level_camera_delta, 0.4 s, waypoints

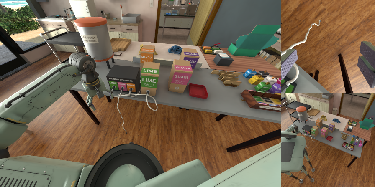R -219 432 330, 1 100 1, -79 1 -61, 100. Base. Camera 1328, 0 74 68, 100 0 0

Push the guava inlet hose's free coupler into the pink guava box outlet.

R493574490486454480500 B500500500
